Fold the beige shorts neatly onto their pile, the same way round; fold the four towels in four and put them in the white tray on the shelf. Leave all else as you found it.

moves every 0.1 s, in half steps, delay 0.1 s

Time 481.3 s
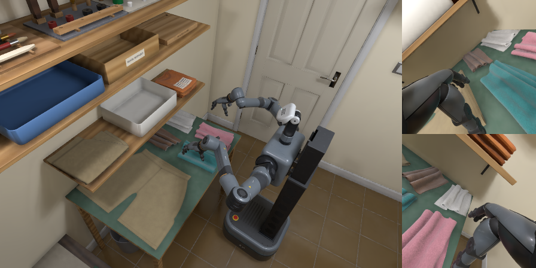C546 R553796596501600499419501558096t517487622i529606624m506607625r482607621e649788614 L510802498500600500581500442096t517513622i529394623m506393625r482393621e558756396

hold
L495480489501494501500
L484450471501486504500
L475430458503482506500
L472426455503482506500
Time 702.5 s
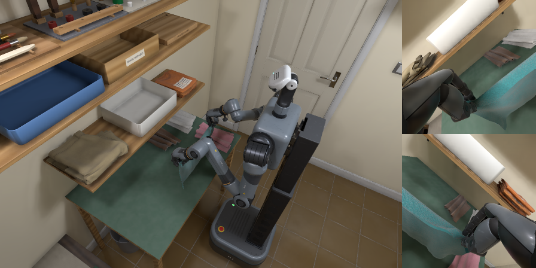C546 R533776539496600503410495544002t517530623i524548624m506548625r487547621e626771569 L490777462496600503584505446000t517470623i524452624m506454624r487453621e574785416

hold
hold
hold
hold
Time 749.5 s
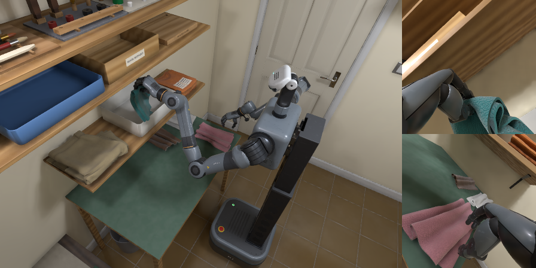C546 R572819583495600501401495516050t517513624i527580625m506580625r484580621e673722581 L435692512425551542544586474006t509472622i524452624m506448627r487450622e515757439

L462506521499500499500
L470512517497500494500
L481518509496500493500
L493524504493500490500
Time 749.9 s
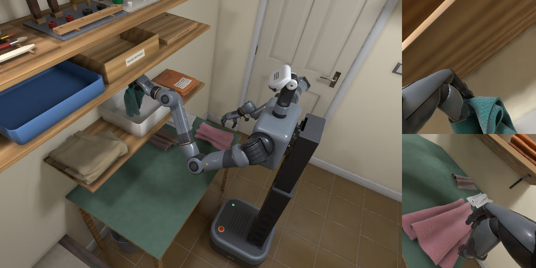C546 R572819583495600501401495516050t517513624i527580625m506580625r484580621e673722581 L428694517427554542547584473006t509472623i524452624m506448627r487451622e513753442

L497530500492498486500
L501536499492498483500
L504540499491500484500
L504526499493500490500
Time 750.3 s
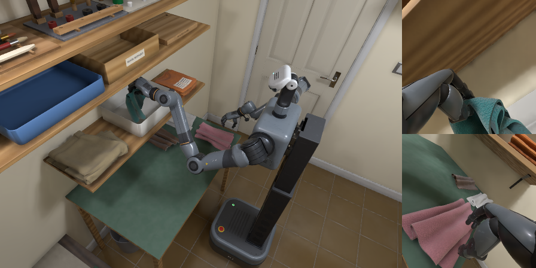C546 R572819583495600501401495516050t517513624i527580625m506580625r484580621e673722581 L428702517433564538556577469006t509472623i524452624m506448627r487451621e513753442

L501508499
Lr500505498
hold
hold
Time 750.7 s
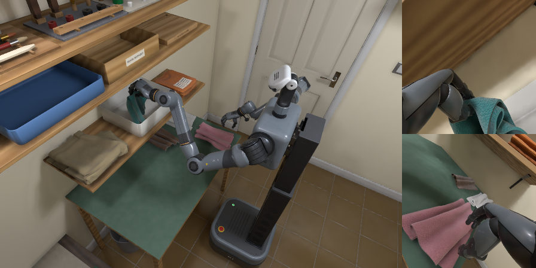C546 R572819583495600501401495516050t517513624i527580625m506580625r484580621e673722581 L428704516435567536558574467006t509473623i524452624m506448627r487451621e513753442

hold
hold
hold
hold
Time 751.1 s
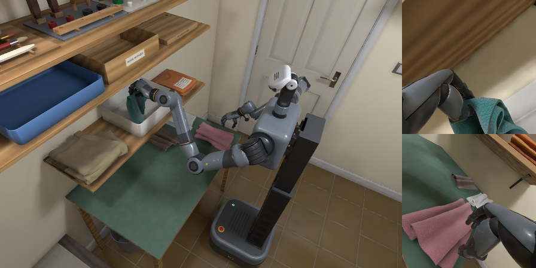C546 R572819583495600501401495516050t517513624i527580625m506580625r484580621e673722581 L428704516435567536558574467006t509473623i524453624m506448627r487451621e513753442

hold
hold
hold
hold
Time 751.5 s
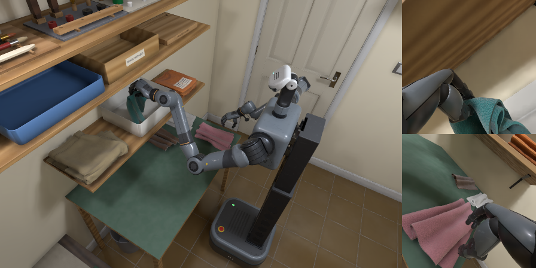C546 R572819583495600501401495516050t517513624i527580625m506580625r484580621e673722581 L428704516435567536558574467006t509473623i524453624m506448627r487451621e513753442

hold
hold
hold
hold
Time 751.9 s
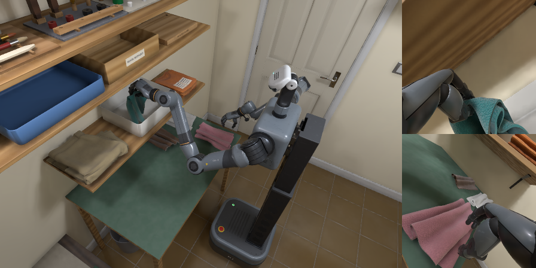C546 R572819583495600501401495516050t517513624i527580625m506580625r484580621e673722581 L428704516435567536558574467006t509473623i524453624m506448627r487451621e513753442

hold
hold
hold
hold
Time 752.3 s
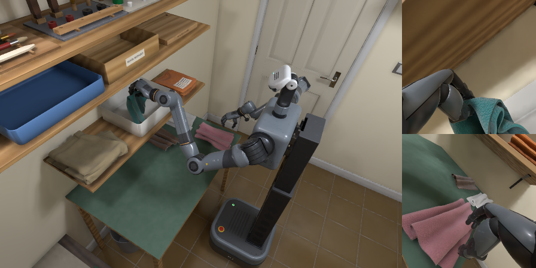C546 R572819583495600501401495516050t517513624i527580625m506580625r484580621e673722581 L428704516435567536558574467006t509473623i524453624m506448627r487451621e513753442

hold
hold
hold
hold
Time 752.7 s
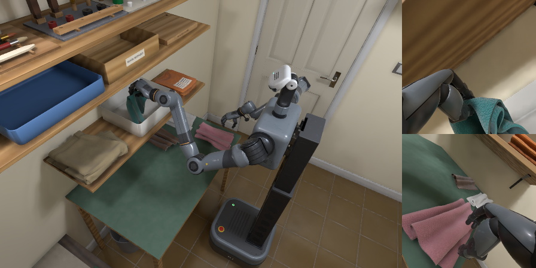C546 R572819583495600501401495516050t517513624i527580625m506580625r484580621e673722581 L428704516435567536558574467006t509473623i524453624m506448627r487451621e513753442

hold
hold
hold
hold
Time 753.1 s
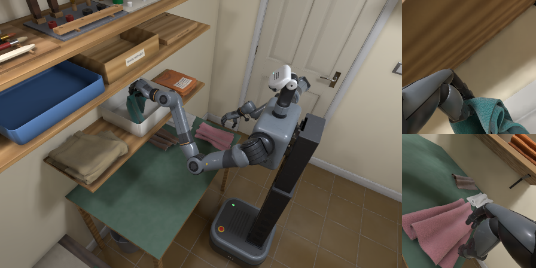C546 R572819583495600501401495516050t517513624i527580625m506580625r484580621e673722581 L428704516435567536558574467006t509473623i524453624m506448627r487451621e513753442

hold
hold
hold
hold
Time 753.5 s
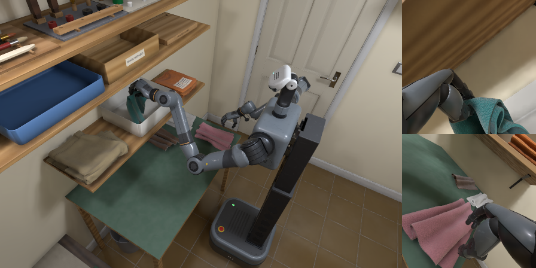C546 R572819583495600501401495516050t517513624i527580625m506580625r484580621e673722581 L428704516435567536558574467006t509473623i524453624m506448627r487451621e513753442

hold
hold
hold
hold
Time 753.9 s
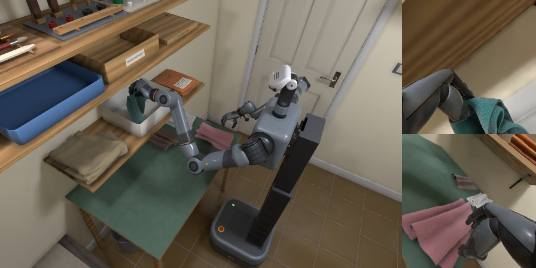C546 R572819583495600501401495516050t517513624i527580625m506580625r484580621e673722581 L428704516435567536558574467006t509473623i524453624m506448627r487451621e513753442

L520504487496500493500
L539510477492500486500
L540514476492500483500
L529518481492500483500
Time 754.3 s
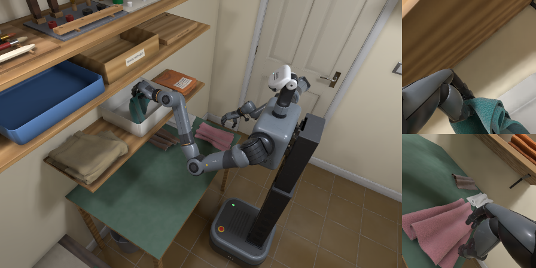C546 R572819583495600501401495516050t517513624i527580625m506580625r484580621e673722581 L433706513439572534562569464006t510473623i523453624m506449627r487452621e513754440

L515520489491500484500r500505497
L501524499491500484500
L488530508492500486500
L480534513493500487500
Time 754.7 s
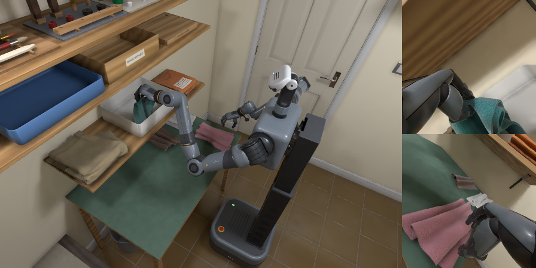C546 R572819583495600501401495516050t517513624i527580625m506580625r484580621e673722581 L436711512448580529570559460006t510473623i523453624m506449626r487452621e513754440

L475532515495500489500
L473528515493500490500
L471524516495500491500r500503498
L470520517496500493500
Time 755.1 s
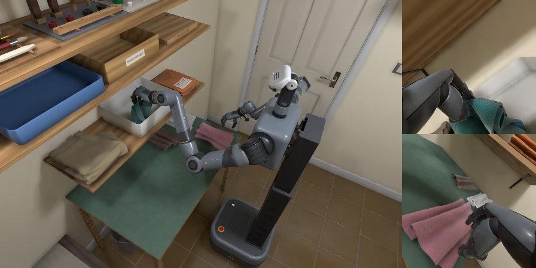C546 R572819583495600501401495516050t517513624i527580625m506580625r484580621e673722581 L430718515455586526574551457006t510474623i523454624m506450626r487453620e512751442

L468518519497500494500
L467518520497500494500
L468520519497500494500r500503499
L470520517496500496500
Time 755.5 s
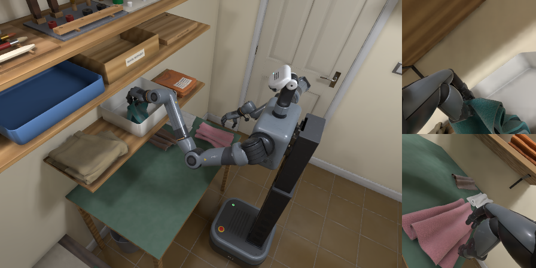C546 R572819583495600501401495516050t517513624i527580625m506580625r484580621e673722581 L424722519460588524577547456006t510474623i523454623m506450626r487452620e510747445

L471522516496500496500
L471524516499498496500
L471526516499498496500
L473526515497500497500
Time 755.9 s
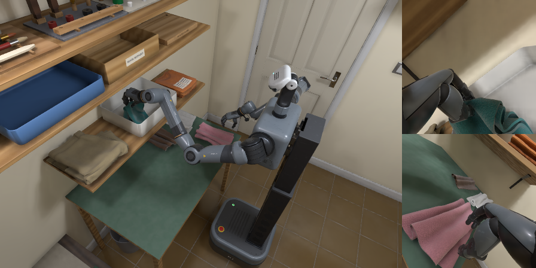C546 R572819583495600501401495516050t517513624i527580625m506580625r484580621e673722581 L417728522463590522579543456006t510474623i523454623m506450626r487452621e509743449

L474526516497500497500
L474528516499500496500
L475528515499500496500
L474528513497500497500
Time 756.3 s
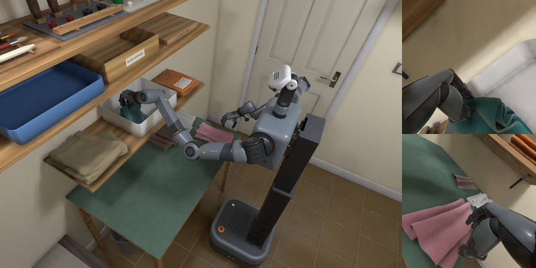C546 R572819583495600501401495516050t517513624i527580625m506580625r484580621e673722581 L412734526466592520580540455006t510474623i523454623m506450626r487452620e508739452

L474528513497500497500
L475528515
L475530515500500497500t510463486
L477532513
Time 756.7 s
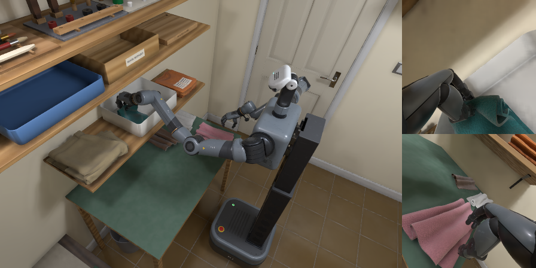C546 R572819583495600501401495516050t517513624i527580625m506580625r484580621e673722581 L406740529468593519580537454006t510474623i523454623m506450626r487452620e508735456

L478530512499498499500
L480532511497498497500
L483534511
L487534509499500499500
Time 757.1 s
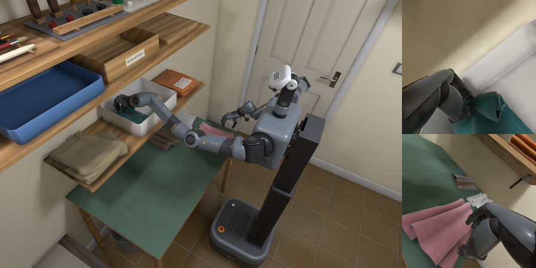C546 R572819583495600501401495516050t517513624i527580625m506580625r484580621e673722581 L402747531470594517582535454006t510474623i523454623m506450626r487452620e508729461

L491522505499500499500
hold
hold
hold
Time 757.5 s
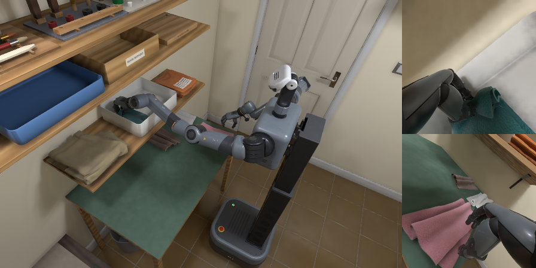C546 R572819583495600501401495516050t517513624i527580625m506580625r484580621e673722581 L400751532470594517582534453006t510474623i523454623m506450626r487452620e509725465

hold
hold
Le493500487
Le488498478
Le488496478
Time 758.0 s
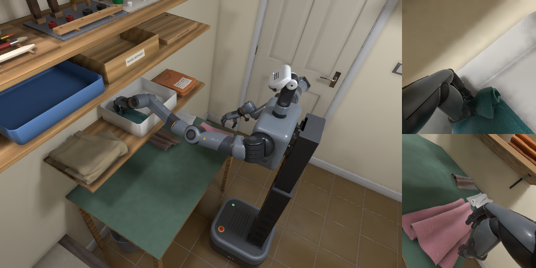C546 R572819583495600501401495516050t517513624i527580625m506580625r484580621e673722581 L400751532470594517582534454006t510474623i523454623m506450626r487452620e508725464

L500502500e489494480
Le489492480
Le491490481
L501500499e488490481
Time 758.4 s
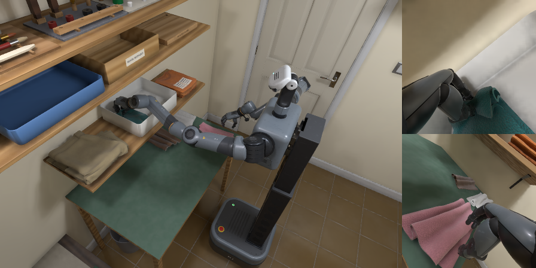C546 R572819583495600501401495516050t517513624i527580625m506580625r484580621e673722581 L400751532470594517582534454006t510474623i523454623m506450626r487452620e506724459

L497502500e495486491
L491504505501502501500
L487504507503500503500
L487504509504500504500
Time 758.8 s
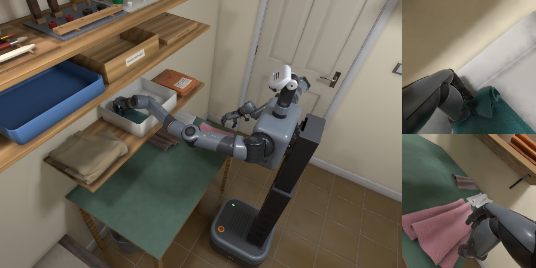C546 R572819583495600501401495516050t517513624i527580625m506580625r484580621e673722581 L399751533469593518581536454006t510474623i523454623m506450626r487452620e505721458

L492514515503502503500e513480532
L493514512501502501500e514470536
L486498500501498504500e512478527
L486498497e507490513
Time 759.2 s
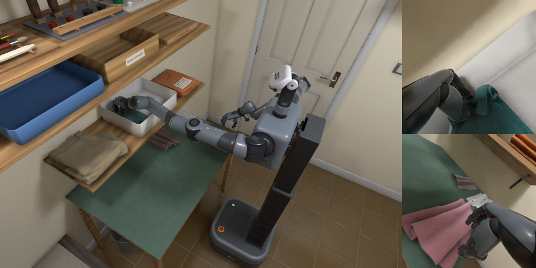C546 R572819583495600501401495516050t517513624i527580625m506580625r484580621e673722581 L397752535467592520580539454006t510474623i523454623m506450626r487452620e507716465

L492504500
hold
L499502499
hold
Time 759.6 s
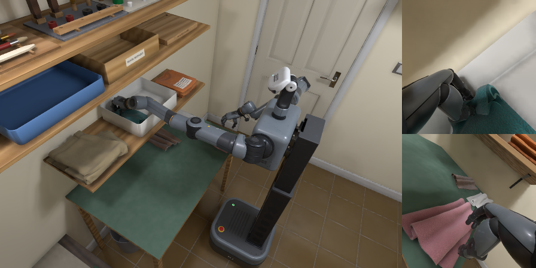C546 R572819583495600501401495516050t517513624i527580625m506580625r484580621e673723582 L396751535466592520580540454006t510474623i523454623m506450626r487452621e508716467

hold
Lt510466488i499514493m500510494r500501499e498506489
Lt508480495i500499499m500497498r499492500
Lt507497500i502482502m500484499r499484501
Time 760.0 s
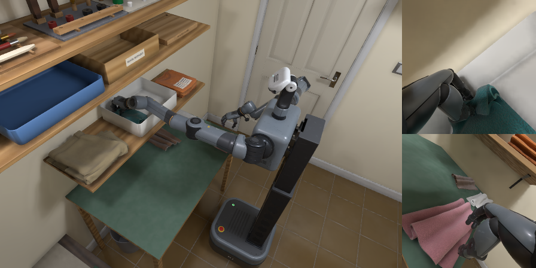C546 R572819583495600501401495516050t517513624i527580625m506580625r484580621e673722582 L396751535466592520580540454006t510474623i523454623m506450626r487451621e507716466

Lt507504500i502478501m500481499r498482501
Lt507507501i502480500m500483499r499486500
L500502500501500501500t505508500i502484498r499490499
Lt503506501i501494500m500497500e501502501
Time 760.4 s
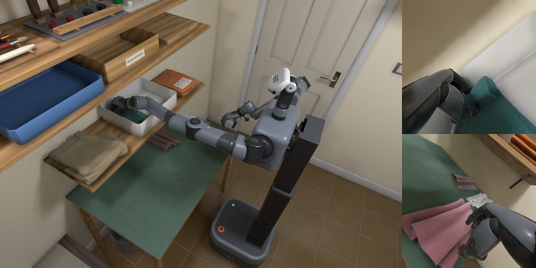C546 R572819583495600501401495516050t517513624i527580625m506580625r484580621e672722582 L395751534466592520580540454028t517475623i526431625m506429625r486432621e507717465

L500502500t502505500i500499500r500497500e507500513
Lt501505501i500503501m500502500e511500520
Lt499497500i500499500m500501500r500503500
Lt499492499i500501499m500501499
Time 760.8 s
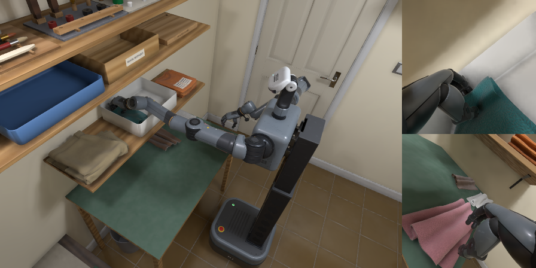C546 R572819583495600501401495516050t517513624i527580625m506580625r484580621e672722582 L395751534465592520580540455033t519478623i526428625m506428625r485428621e507717465

Lt499490498i500501499m500502499r500503500
Lt500493499
Lt500497500m500501500
Lt500501501r500501500
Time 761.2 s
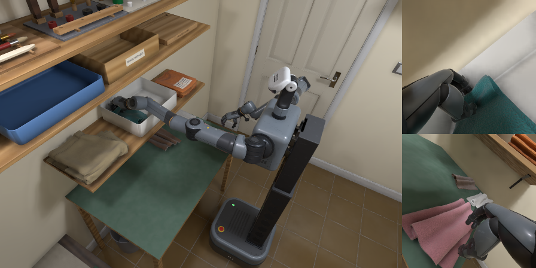C546 R572819583495600501401495516050t517513624i527580625m506580625r484580621e673722582 L396752535465592520580540455023t518468622i526428624m506430624r485431621e507717465

Li500499501
Lt499502501r500502500
Lt500503501
hold
L501492501r500501500e507488510
L501478501
L504472499
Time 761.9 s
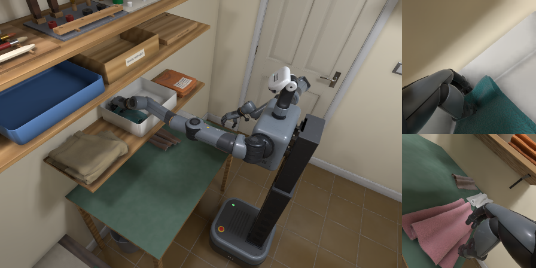C546 R572819583495600501401495516050t517513624i527580625m506580625r484580621e673722582 L395751535465592520580540455025t517470623i526427625m506430624r486434621e508716466

L504468496e493514484
L503458492t499506500i500502500m500499501r500495500
L507458490499498499500
L512450489i500501500
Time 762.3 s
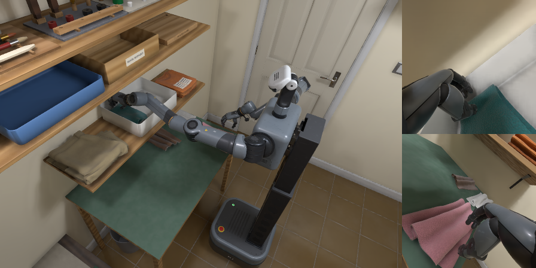C546 R572819583495600501401495516050t517513624i527580625m506580625r484580621e673722581 L396744535466592520580540455027t517473623i526428625m506430624r486433621e506717463

L522452488499500499500t500502500
L527456483
L532460481499500496500
L533464480
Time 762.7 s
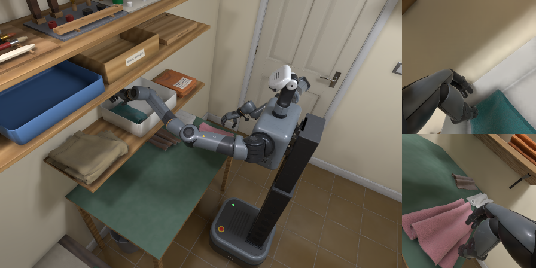C546 R572819583495600501401495516050t517513624i527580625m506580625r484580621e673722581 L400734532466592519580539455032t517477623i526429625m506429625r485429621e502718453

L535468481496500496500
L535472481496500496500
L537476481497500494500
L540478479497502494500
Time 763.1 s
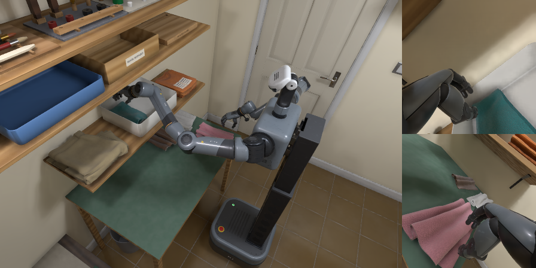C546 R572819583495600501401495516050t517513624i527580625m506580625r484580621e673722581 L408727528468593517581536455032t517477623i526429625m506429625r485429621e500719444

L542480475497502494500e494500459
L543484473496500493500e496498460
L542488475
L526494487499500496500
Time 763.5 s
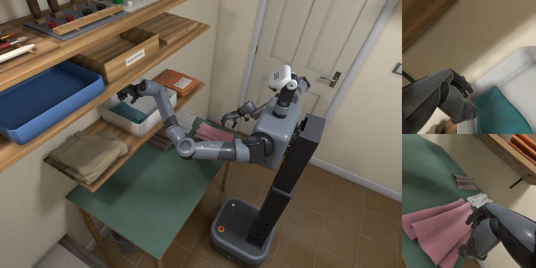C546 R572819583495600501401495516050t517513624i527580625m506580625r484580621e673722581 L417722522471595516582533454032t517477623i526429625m506429625r485429621e499720436

hold
hold
hold
L500500500
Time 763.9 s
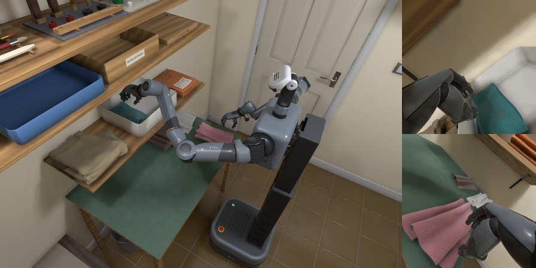C546 R572819583495600501401495516050t517513624i527580625m506580625r484580621e673722581 L420721521473595515583531454032t517477623i526429625m506429625r485429621e499721433

Lm500499500
R503498500 L525494485t500506500i501494500m500494500r499494500
R504498504 L560486468t500508500i501493500m500492500r499492500
R505498506 L585484456t500507500
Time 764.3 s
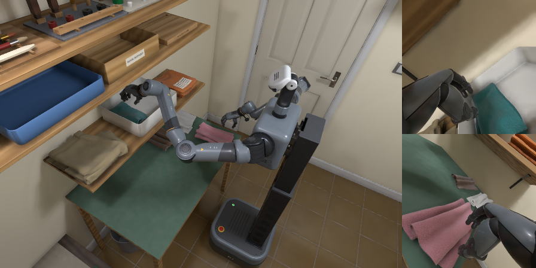C546 R572819583495600501401495516050t517513624i527580625m506580625r484580621e673722581 L422721520473595515583531453034t517478623i526428625m506428625r485428621e499721431

R508498506 L592486455
R507500507 L589490461e509510442
R507500510 L587494468
R507498510 L583498474
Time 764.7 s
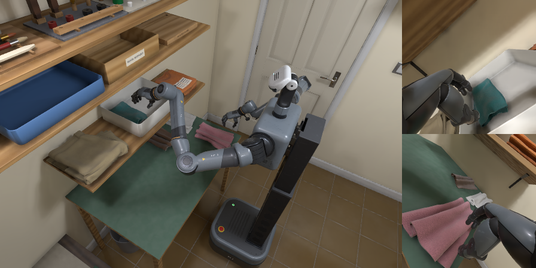C546 R574818584495600501401495516050t517513624i527580625m506580625r484580621e673721581 L440718511472595516583532454047t517485623i526422625m506421625r485421621e501725418

R507498510499500501500 L580500477
R505498509 L577504483497502497500
R507500510 L574510488497504494500
R508500512 L574522497495504491500
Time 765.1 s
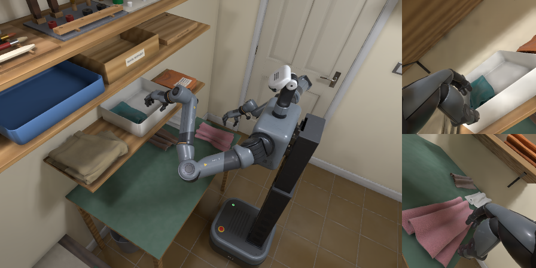C546 R575818587494600501401494516050t517513624i527580625m506580625r484580621e674720581 L458718506473595515583531453047t517485623i526422625m506421625r485421621e503728411

R508500512 L573536502493504490500
R507498513 L575550510493506490500
R507498513 L573560514495506491500
R505498511 L572566515495504491500e507524502
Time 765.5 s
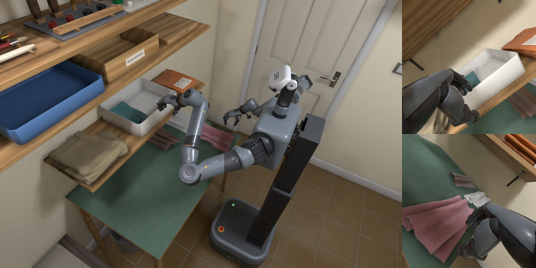C546 R577818589494600501402494516050t517513624i527580625m506580625r484580621e674718581 L474725507479597513582525449047t517485623i526422625m506421625r485421621e504731410

R505500511 L570572519495504491500
R508500512 L569572521495504491500
R508500512 L566570523495506491500
R507500513 L564566525496506493500
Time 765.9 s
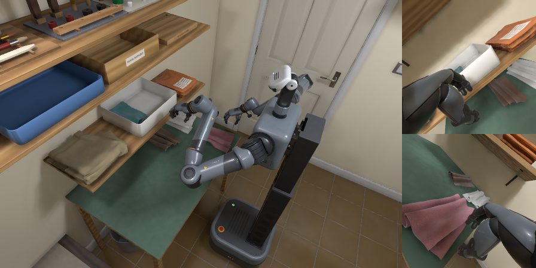C546 R578818592494600501401494516050t517513624i527580625m506580625r484580621e674717581 L489740511485598509582518446047t517485623i526422625m506421625r485421621e506737411

R505500511 L560564523497504494500
R505500511 L559562525497502494500
R508500512 L557562526
R508500512 L556564530497502497500
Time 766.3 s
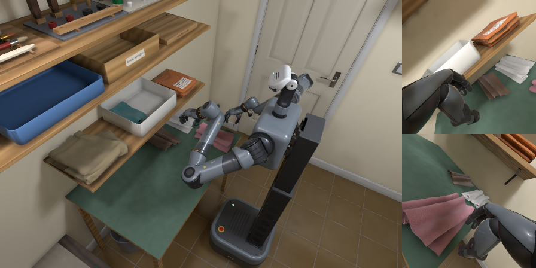C546 R579818594494600501402494516050t517513624i527580625m506580625r484580621e675716581 L503754516490599507581513443047t517485623i526422625m506421625r485421621e508744416

R507500510 L556566530
R505498511 L554566532499502496500e510524531
R505500511 L553566530499502496500
R507500510 L551566531
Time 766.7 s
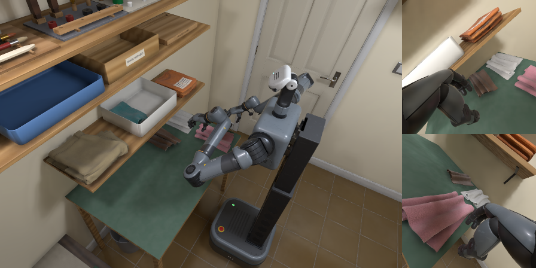C546 R581818597494600501402494516050t517513624i527580625m506580625r484580621e675715580 L515769522492599506581510442047t517485623i526422625m506421625r485421621e510750423

R507500510 L553568533499502499500
R505500509 L554568532497504497500
R505500509 L554568532499504496500
R505500509 L553568530499502496500e523524533
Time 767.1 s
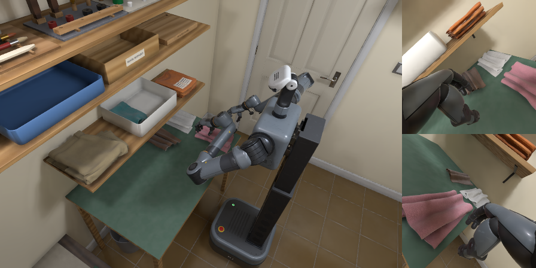C546 R582818599494600501402494516050t517513624i527580625m506580625r484580621e675714580 L526783529493600504580508440047t517485623i526422625m506421625r485421621e514757431

R504500507 L553568527e523522533
R504500507 L554566529500500497500
R504500507 L556566527500498497500
R504500507 L557564526500496500500
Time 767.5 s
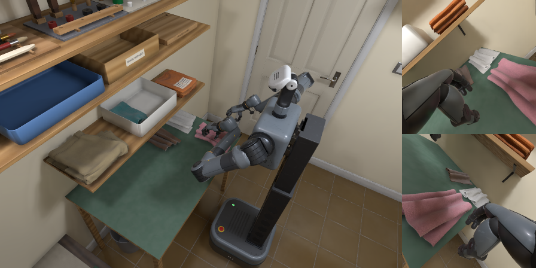C546 R583818601494600501402494516050t517513624i527580625m506580625r484580621e675714580 L538798536495600503580506440047t517485623i526422625m506421625r485421621e520762438

R503500506 L560566526500494500500
R504498504 L560566526500494500500e541522538
R504498504 L559566525501494499500e541520538
R503500503 L554568523501494499500e544520533
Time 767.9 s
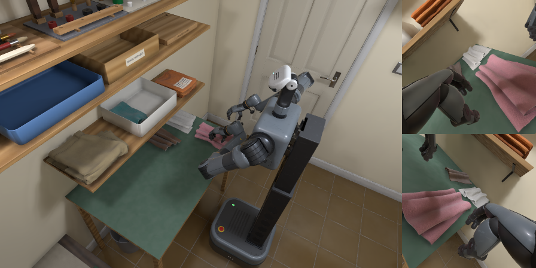C546 R584817602494600501402494516050t517513624i527580625m506580625r484580621e675713580 L551812542495600502582505443047t517485623i526422625m506421625r485421621e529768447

R500500503 L553570519
R500500503 L549572514500496500500
R501502501 L545576510
L531556507
